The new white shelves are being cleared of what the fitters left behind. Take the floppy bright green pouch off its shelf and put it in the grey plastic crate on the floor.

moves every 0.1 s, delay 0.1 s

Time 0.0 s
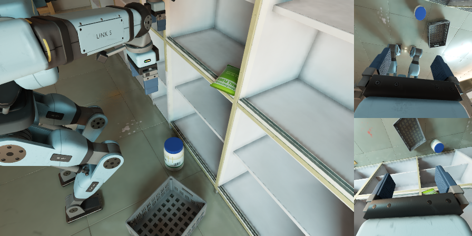C545 R476597385500600500452500588094e427534300 L477604509500600500548500412094e404569576

hold
R501500500
R506502500501499498500
R514506501503496495500
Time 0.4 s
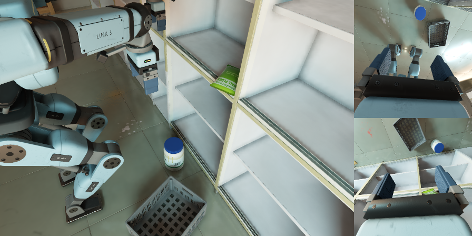C545 R477597385500600500452500588094e427534300 L477604509500600500548500412094e404569576

R523510501505494492500
R531513501506492489500e506521495
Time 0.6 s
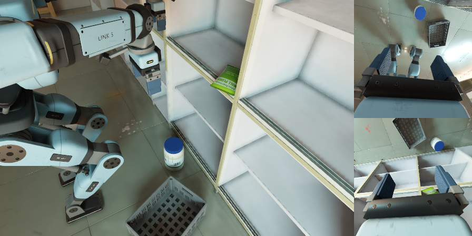C545 R480598385504600502450500587094e427536299 L477604509500600500548500412094e404569576

R539516502506490485500e509527495
R545519504506487482500e511532495
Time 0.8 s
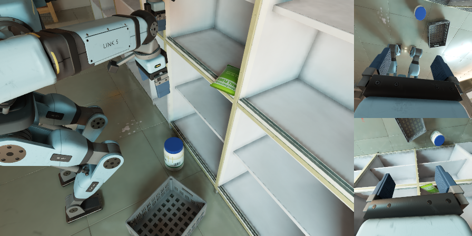C545 R486601385511599507445501583094e429540298 L477604509500600500548500412094e404569576

R549521505505485479500e512536496
R552523507504483477500e514539499
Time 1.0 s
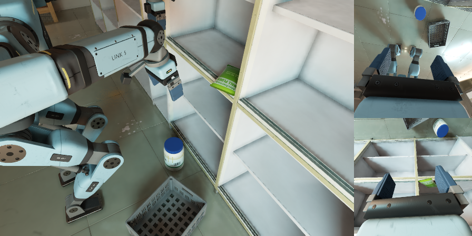C545 R496605386523596513437505578094e431547297 L477604509500600500548500412094e404569576

R552524511502480475500e514541499
R550525515499478473500e516544502
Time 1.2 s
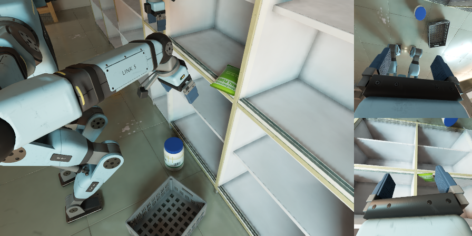C545 R508610387537591520429514569094e434556296 L477604509500600500548500412094e404569576

R546526520497476471500e517542507
R541526526495475471500e518544509
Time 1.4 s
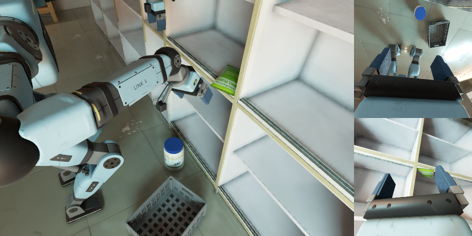C545 R519616390550582527423529557094e438566297 L477604509500600500548500412094e404569576

R534526531493475471500e519543513
R526525536492474471500e518538515
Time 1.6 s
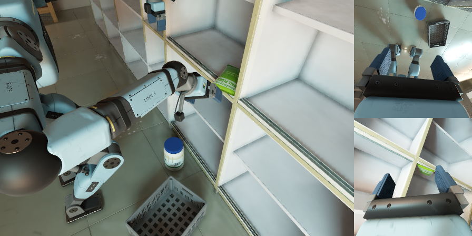C545 R530623398563568537423553536094e444581301 L477604509500600500548500412094e404569576

R517524541491474472500e518537518
R510523543491475474500e517534519
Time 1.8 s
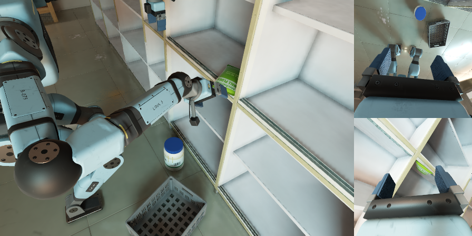C545 R534627404568559543428566521094e446585303 L477604509500600500548500412094e404569576

R504521542491477475500e515530519
R499519540491479477500e513526518
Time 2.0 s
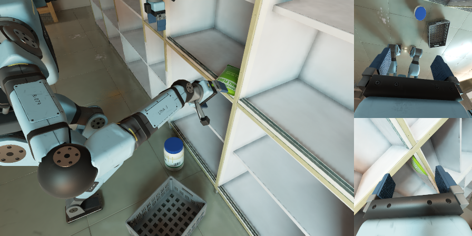C545 R537632413569549553440580503094e450592307 L477604509500600500548500412094e404569576

R495516536492481481500e512521517
R494513531494485485500e510515514
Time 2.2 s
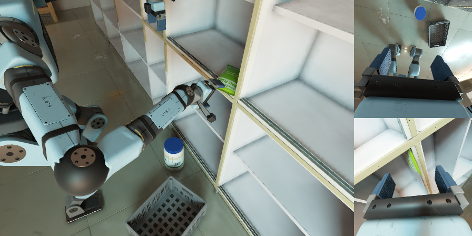C545 R537637422568541561456589488094e453598311 L477604509500600500548500412094e404569576

R494510523496489489500e507512511
R495506515497492493500
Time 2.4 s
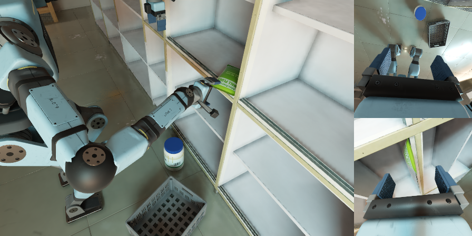C545 R536640429565537567469593479094e456602314 L477604509500600500548500412094e404569576

R498503506
R499500502500499499500
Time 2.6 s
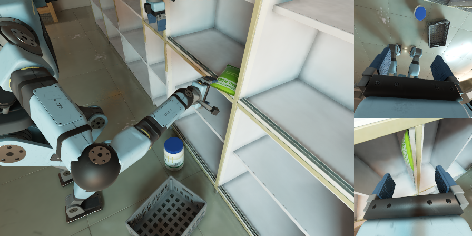C545 R535641433562535570476594475094e457604316 L477604509500600500548500412094e404570576

hold
hold
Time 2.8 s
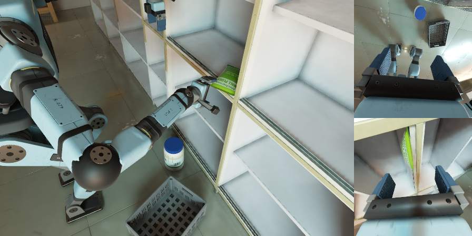C545 R535642433562534570477594474094e457604316 L477604509500600500548500412094e404569576

hold
R505502504500500500489
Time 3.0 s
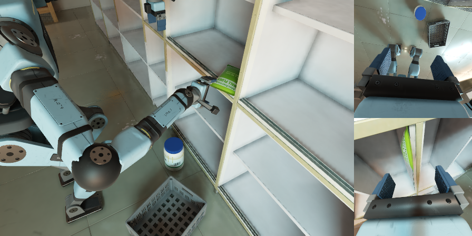C545 R534642433562534571477594474094e457604316 L477604509500600500548500412094e404569576

R510505510500500500478
R515508516
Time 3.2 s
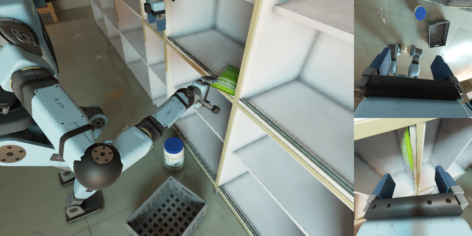C545 R536642435562534571477594474093e457604317 L477604509500600500548500412094e404569576

R519509520500501500477
R520510521
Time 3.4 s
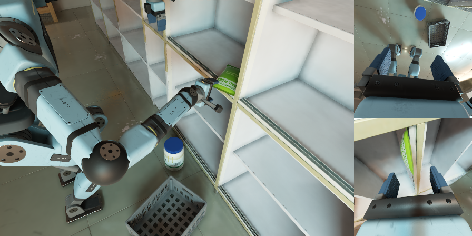C545 R541645440562534570477594475061e462608323 L477604509500600500548500412094e404569576

R519509520500500500489
R515507516
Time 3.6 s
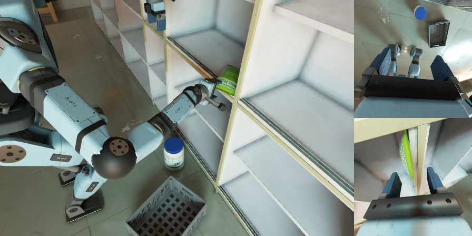C545 R545647444562534570477594475050e465610329 L477604509500600500548500412094e404569576

R510504511
R504502506
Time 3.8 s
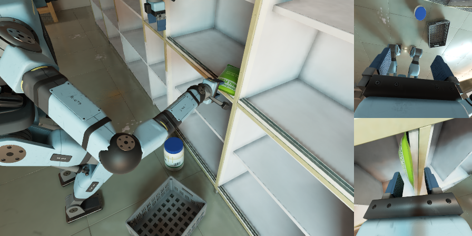C545 R548648447562534570477594475050e467611332 L477604509500600500548500412094e404569576

hold
hold
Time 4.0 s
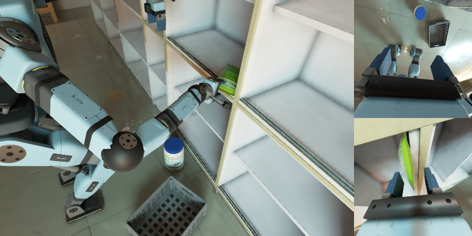C545 R548648447562534570477594475050e467611332 L477604509500600500548500412094e404569576

R500500500500500500460
R500500500500500500460
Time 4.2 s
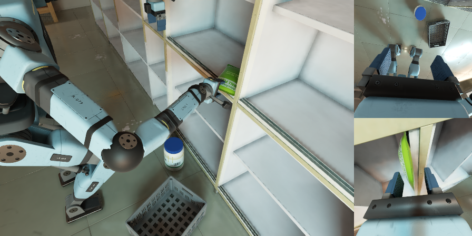C545 R548648447562534570477594475049e467611332 L477604509500600500548500412094e404569576

R500500500500500500460
R500500500500500500473
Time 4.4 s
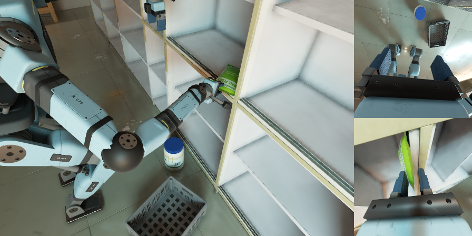C545 R548648447562534570477594475009e467611332 L477604509500600500548500412094e404570576

hold
hold
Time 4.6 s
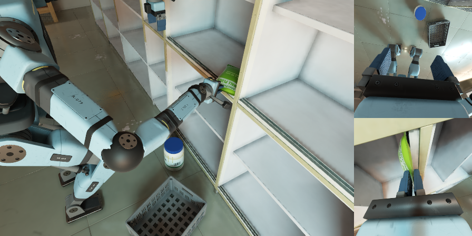C545 R548648447562534570477594475002e467611332 L477604509500600500548500412094e404570576

hold
hold
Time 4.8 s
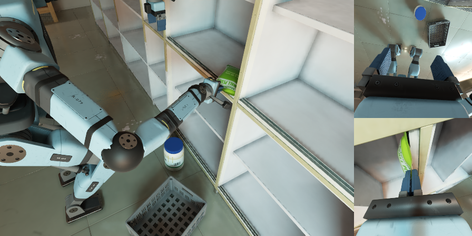C545 R548648447562534570477594475001e467611332 L477604509500600500548500412094e404570576

R497495496499500501500
R493489491497500502500
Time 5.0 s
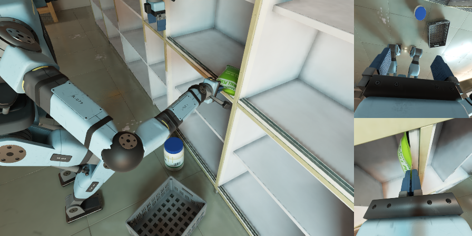C545 R548647447562535570477594474001e467610331 L477604509500600500548500412094e404570576

R487483485495500504500
R481481479494500506500
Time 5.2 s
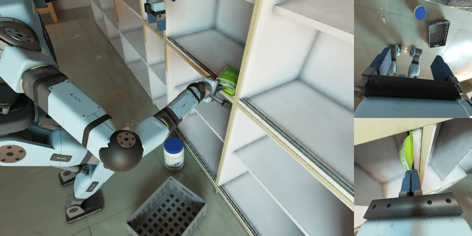C545 R545644444561539569474592471001e467604328 L477604509500600500548500412094e404570576

R475485472492500507500
R471490467490500508500
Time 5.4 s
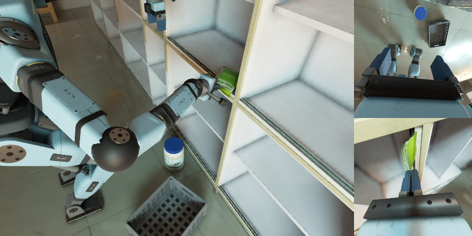C545 R541641440560544567471590467001e466600325 L477604509500600500548500412094e404570576

R468493463489500509500
R466495461489499510500
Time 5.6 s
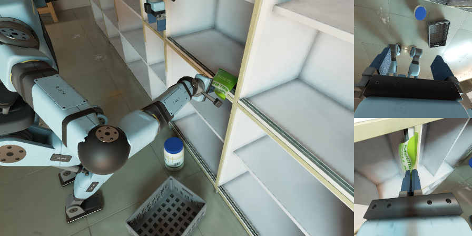C545 R532638430556555562463583459001e461588315 L477604509500600500548500412094e404570576

R464497460489499510500
R464500459488500510500
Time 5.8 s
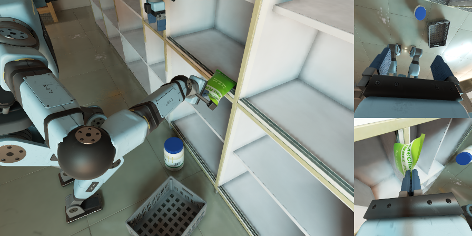C545 R526638423552562558459578454001e458586312 L477604509500600500548500412094e404570576

R464504459488500511500
R465510460488499512500
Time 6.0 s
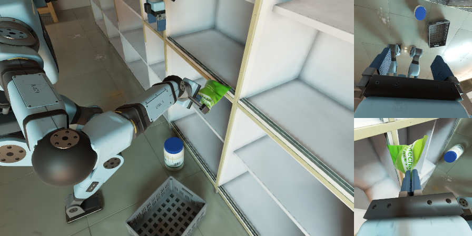C545 R518638414547571552453571447001e451581306 L477604509500600500548500412094e404570576

R467520463487499512500
R471531467486499511500
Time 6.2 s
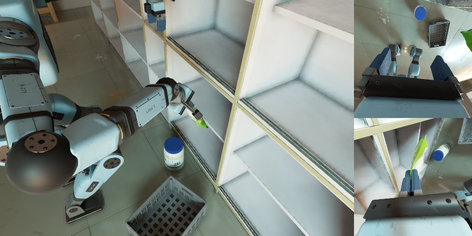C545 R510641405540579546447561441001e445577301 L477604509500600500548500412094e404570576

R479542476488499510500
R487549485490499509500
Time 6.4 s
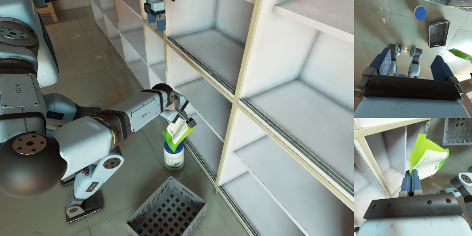C545 R504648399534586538443550435001e442576299 L477604509500600500548500412094e404570576

R494552492491499507500
R497553497493499506500
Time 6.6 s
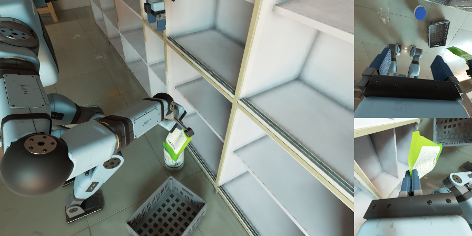C545 R502660396527591532441542431001e444578300 L477604509500600500548500412094e404570576

R498553499494499506500
R499552499494499505500
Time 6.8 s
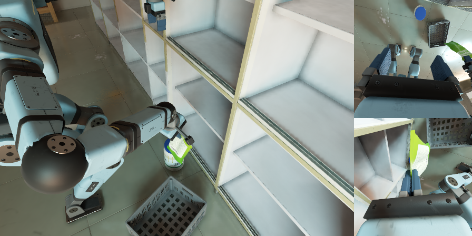C545 R501675395522594526439534428001e450584305 L477604509500600500548500412094e404570576

R499552499494500504500e519521519
R499552499495500503500e518521520
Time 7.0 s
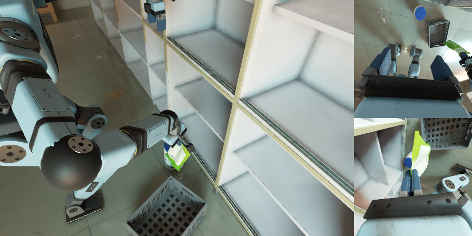C545 R501684395519595523439530427001e452587307 L477604509500600500548500412094e404569576

R499552500496499503500e516523520
R499551499497499503500e514523520
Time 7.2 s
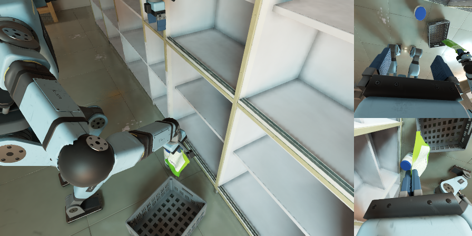C545 R501698395516597519438525425001e458594314 L477604509500600500548500412094e404569576

R500545499497500502500
R499537500498500501500
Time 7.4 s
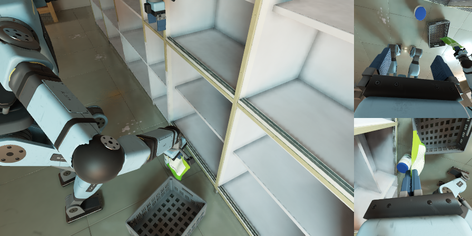C545 R501707395514597518438523425001e460597316 L477604509500600500548500412094e404569576

R499527500
R500517499499500500500
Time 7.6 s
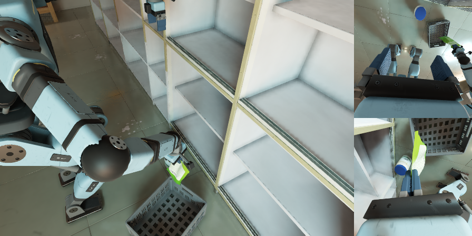C545 R501714395513598517438522424001e461601320 L477604509500600500548500412094e404569576

R500508500
R500502500
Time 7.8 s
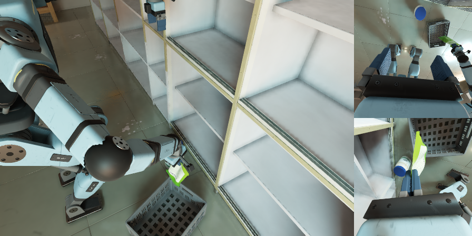C545 R501718395513598516438521424001e462604322 L477604509500600500548500412094e404569576

hold
hold
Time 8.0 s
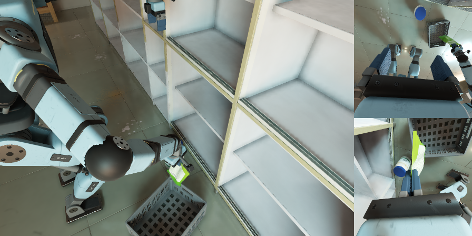C545 R501718395513598516438521424001e462604322 L477604509500600500548500412094e404569576

hold
R500501500 L500502500
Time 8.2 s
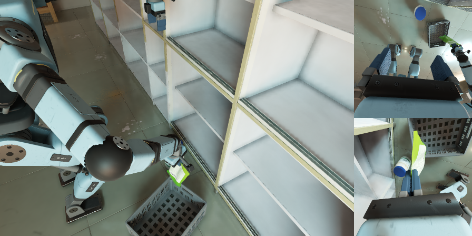C545 R501718395514598516438521424001e462604322 L477604509500600500548500412094e404569576

R500506500e500506500 L500506500e500506500
R500512500e500512500 L500512500e500512500
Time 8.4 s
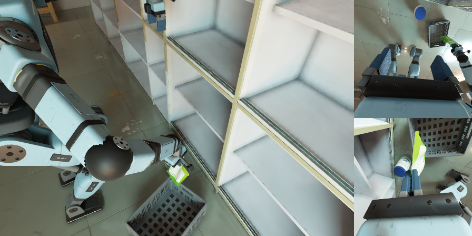C545 R501719395514598516438521424001e462605322 L477605509500600500548500412094e404571576

R500517500e500517500 L500518500e500517500
R500522500e501520501 L500522500e500521500
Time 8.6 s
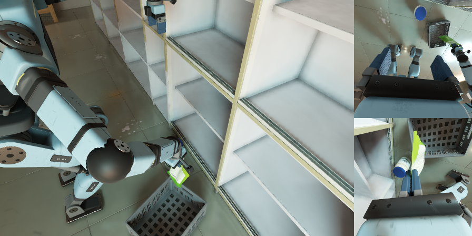C545 R501723395514598516438521424001e462609322 L477609509500600500548500412094e404574576

R499525500e501523502 L500525500e500524500
R500522500e500522501 L500522500e500522500
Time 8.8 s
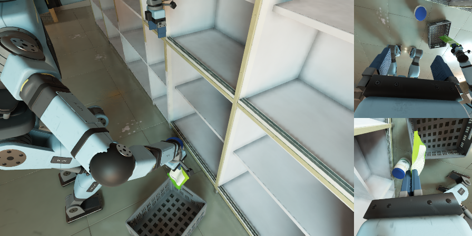C545 R501729395514598516438521424001e462614323 L477615509500600500548500412094e404580576

R500519500e500520500 L500519500e500519500
R500519500e500520500 L500519500e500519500
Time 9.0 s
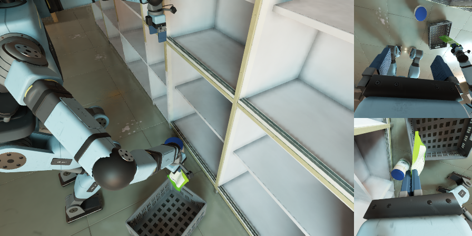C545 R501732395513598516438521424001e462617323 L477619509500600500548500412094e404582576

R500520500e500520500 L500520500e500520500
R500520500e500520500 L500521500e500520500
